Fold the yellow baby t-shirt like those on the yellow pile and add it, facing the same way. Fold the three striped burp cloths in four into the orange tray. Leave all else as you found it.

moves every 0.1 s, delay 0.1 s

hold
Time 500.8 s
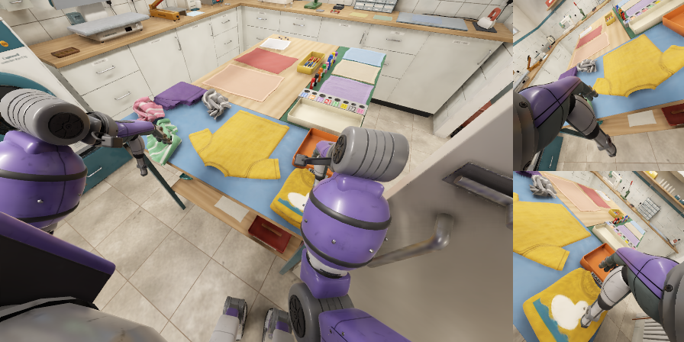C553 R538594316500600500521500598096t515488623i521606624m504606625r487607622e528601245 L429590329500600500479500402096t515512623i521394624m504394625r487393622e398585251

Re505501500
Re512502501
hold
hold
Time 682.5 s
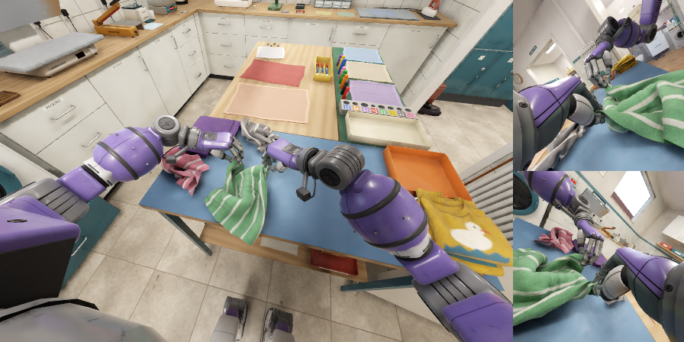C553 R510603330476593527438464570000t516543622i520557625m504555624r488553622e585590249 L484609340552585500415552497000t514459625i521448626m504451625r487453621e402573280

R518480499500506500500 L502475500500489501500
R519478499501507501500 L503472500500488501500
R520478499501507500500 L504472500499488501500e485478499
R520476499501506500500 L506471500499489501500
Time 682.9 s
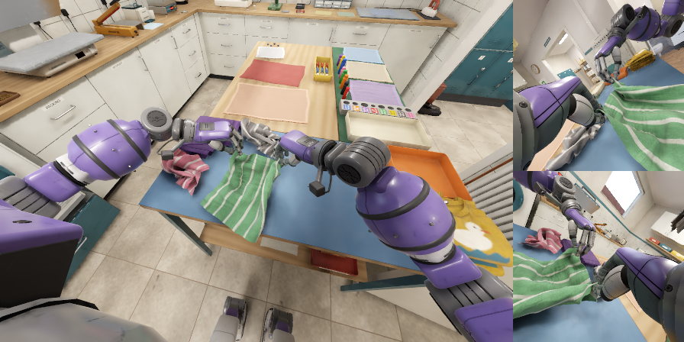C553 R518594329478593530446463575000t515543622i520557625m504554624r488553622e589589247 L484598341550586509415550482000t514459625i521448626m504451625r487453621e395567277

R520475500501506500500 L507471501500489501500
R520475500501506501500 L509471500500488501500
R521475500501507501500 L509471500499488501500
R521475500501507500500 L510472500499488501500
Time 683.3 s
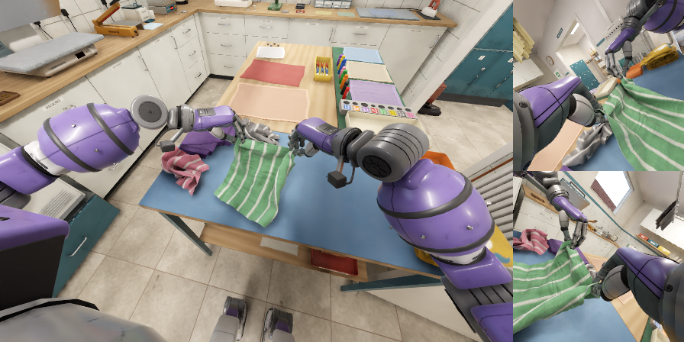C553 R526583329481592533453461579000t515543622i520557625m504554624r488553622e593585248 L487586341546587516419549468000t515459625i521448626m504451625r487453621e391558278

R520475500500507500500 L512472500499488502500
R520475501500506500500 L512472499499488502500
R519476501501506500500 L512473500499488501500
R519476501501507500500 L513474500499488501500
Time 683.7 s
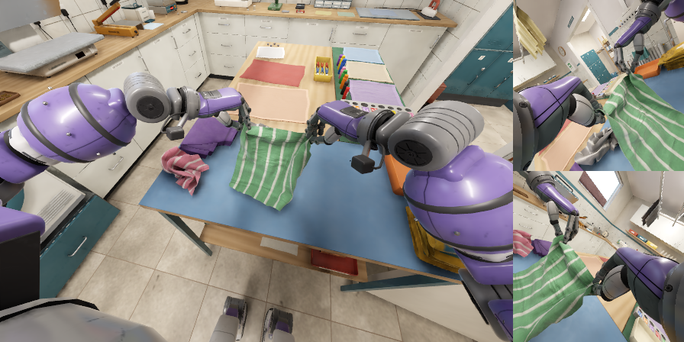C553 R536571330484592536462461584000t515544622i520557625m504554624r488553622e598579250 L492572341539589523425546452000t515459625i521448626m504451625r487453621e392554283

R519476501501507501500 L513474500500488501500
R519476501501506501500 L513475500500487501500
R518477501501506500500 L513476499499487501500
R516479501501507500500 L513478499499488501500
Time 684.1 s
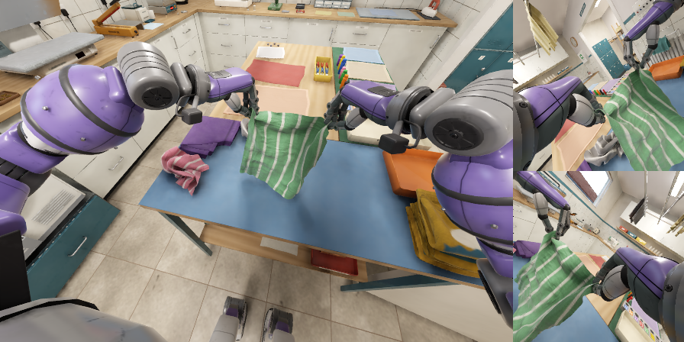C553 R544561330487591539471459586000t515544622i520557625m504554624r488553622e601575252 L497562342533590529434544439000t515459625i521448626m504452625r487453621e400556291

R515480501501507500500 L513479499499489502500
R514481501500506500500 L512481500500490502500
R513482501500504500500 L511482500500492501500
R512485501 L510485499
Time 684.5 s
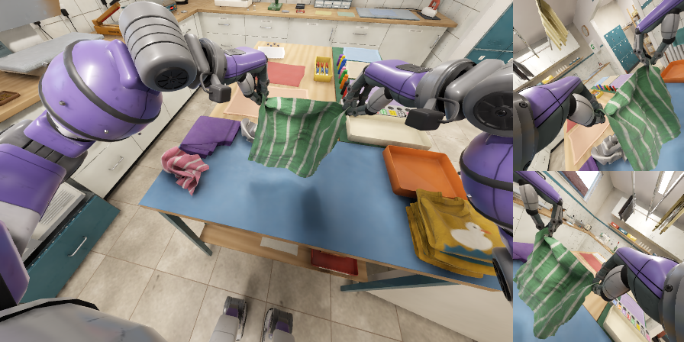C553 R551553331491591541479458588000t515544622i520557625m504554624r488553622e603570254 L502553342527590534444543429000t515459625i521448626m504452625r487453621e411555300

R511487501 L508486499
R507492501 L505492500
hold
L500500500
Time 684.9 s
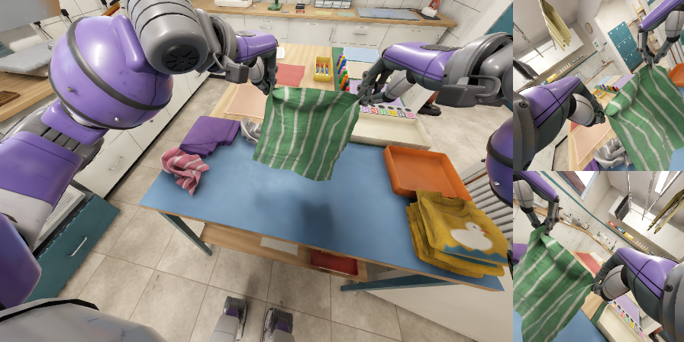C553 R554548331491591541479458588000t515544622i520557625m504554624r488553622e604568255 L505548341526591534445542428000t515459625i521448626m504452625r487453621e414553303

hold
hold
hold
hold
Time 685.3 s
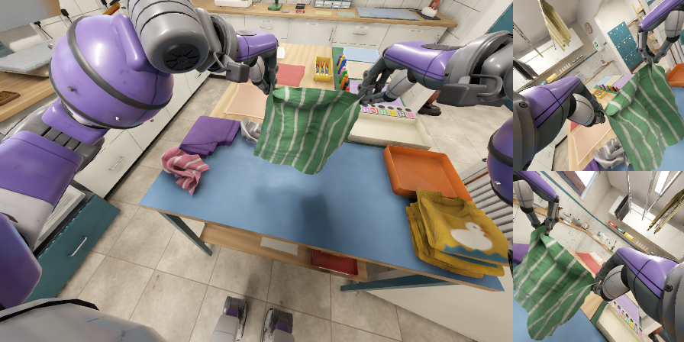C553 R555548331491591541479458588000t515544622i520557625m504554624r488553622e604568255 L505548341526591534445542428000t515459625i521448626m504452625r487453621e414553303

hold
hold
hold
hold
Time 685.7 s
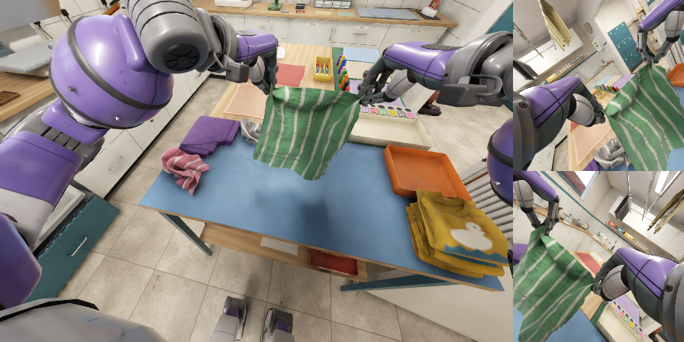C553 R554548331491591541479458588000t515544622i520557625m504554624r488553622e604568255 L505548341526591534445542428000t515459625i521448626m504452625r487453621e414553303

hold
hold
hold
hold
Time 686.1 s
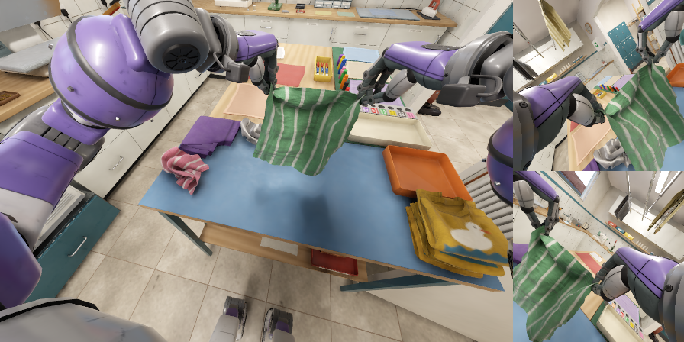C553 R554548331491591541479458588000t515544622i520557625m504554624r488553622e604568255 L505548341526591534445542428000t515459625i521448626m504452625r487453621e414553303

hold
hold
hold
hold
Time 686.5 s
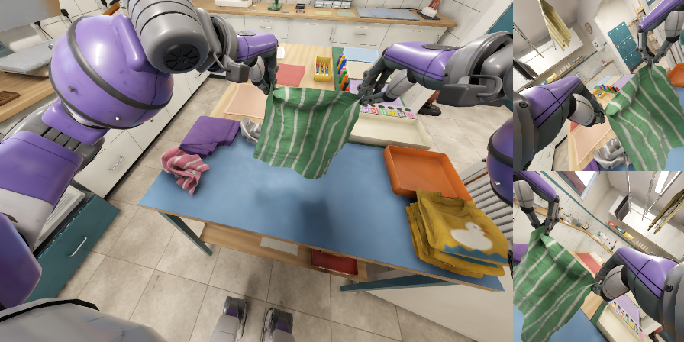C553 R554548331491591541479458588000t515544622i520557625m504554624r488553622e604568255 L505548341526591534445542428000t515459625i521448626m504452625r487453621e414553303

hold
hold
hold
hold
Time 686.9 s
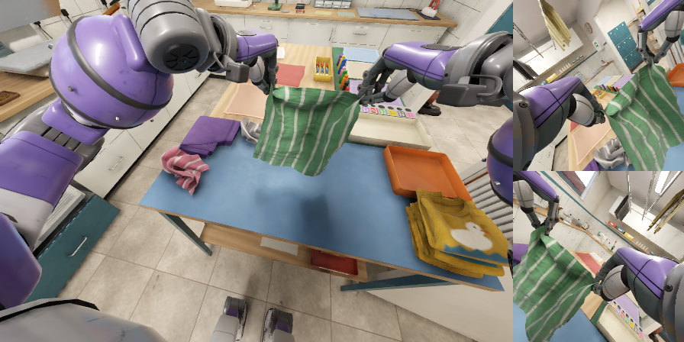C553 R554548331491591541479458588000t515544622i520557625m504554624r488553622e604568255 L505548341526591534445542428000t515459625i521448626m504452625r487453621e414553303

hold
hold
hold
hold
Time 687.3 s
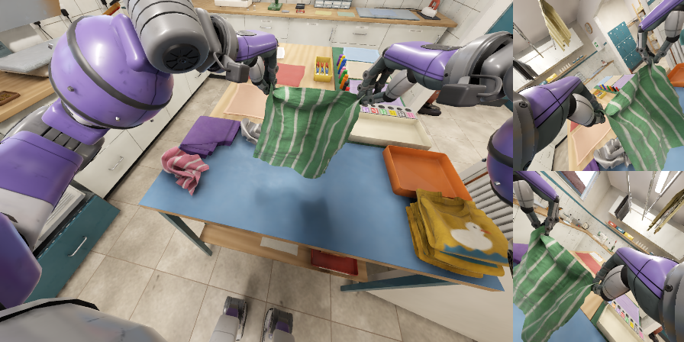C553 R554548331491591541479458588000t515544622i520557625m504554624r488553622e604568255 L505548341526591534445542428000t515459625i521448626m504452625r487453621e414553303

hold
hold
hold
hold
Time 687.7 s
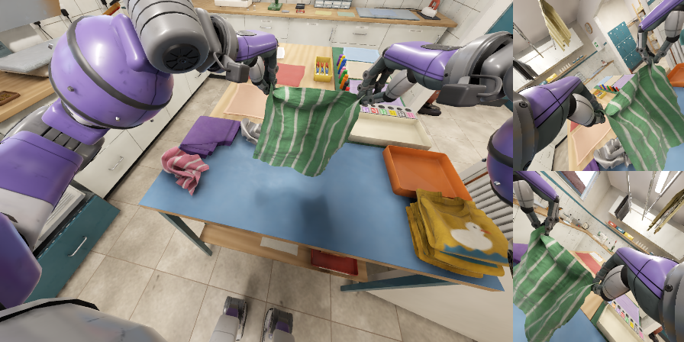C553 R554548331491591541479458588000t515544622i520557625m504554624r488553622e604568255 L505548341526591534445542428000t515459625i521448626m504452625r487453621e414553303

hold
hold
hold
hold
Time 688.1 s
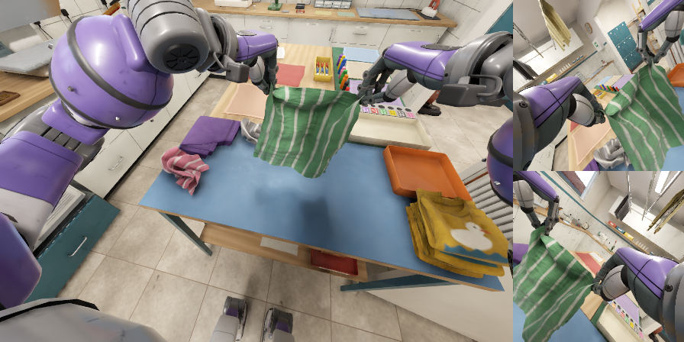C553 R554548331491591541479458588000t515544622i520557625m504554624r488553622e604568255 L505548341526591534445542428000t515459625i521448626m504452625r487453621e414553303

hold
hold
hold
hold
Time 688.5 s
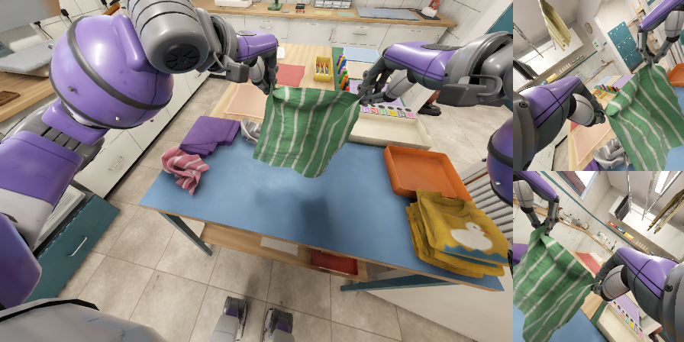C553 R554548331491591541479458588000t515544622i520557625m504554624r488553622e604568255 L505548341526591534445542428000t515459625i521448626m504452625r487453621e414553303

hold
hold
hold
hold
